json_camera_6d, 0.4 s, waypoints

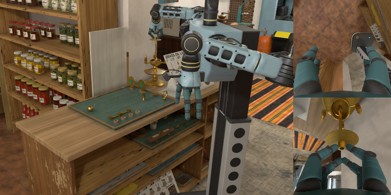R 64 -439 2161, 1 53 85, -100 -5 4, 16, tips 19 -16 130, 19 16 131, -19 6 128, -19 -6 128. L 138 33 1042, -1 93 37, -16 -37 92, 112, tips 19 66 131, 19 -66 131, -19 -66 131, -19 66 131. Base. Camera 751, 1 -93 -37
{"right": {"position": [0.064, -0.439, 2.161], "rotation": [-0.063, 0.847, -0.527, -0.998, -0.050, 0.039], "gripper": 0.016, "thumb": [0.019, -0.016, 0.130], "index": [0.019, 0.016, 0.131], "middle": [-0.019, 0.006, 0.128], "ring": [-0.019, -0.006, 0.128]}, "left": {"position": [0.138, 0.033, 1.042], "rotation": [-0.988, 0.046, -0.149, -0.156, -0.368, 0.917], "gripper": 0.112, "thumb": [0.019, 0.066, 0.131], "index": [0.019, -0.066, 0.131], "middle": [-0.019, -0.066, 0.131], "ring": [-0.019, 0.066, 0.131]}, "base": [0.000, 0.000, 0.000]}

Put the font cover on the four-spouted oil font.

{"right": {"position": [0.067, -0.431, 2.163], "rotation": [-0.064, 0.845, -0.530, -0.998, -0.048, 0.042], "gripper": 0.001, "thumb": [0.019, -0.004, 0.125], "index": [0.019, -0.007, 0.120], "middle": [-0.019, -0.006, 0.122], "ring": [-0.019, 0.006, 0.122]}, "left": {"position": [0.137, 0.033, 1.042], "rotation": [-0.988, 0.046, -0.149, -0.156, -0.369, 0.916], "gripper": 0.112, "thumb": [0.019, 0.066, 0.131], "index": [0.019, -0.066, 0.131], "middle": [-0.019, -0.066, 0.131], "ring": [-0.019, 0.066, 0.131]}, "base": [0.000, 0.000, 0.000]}
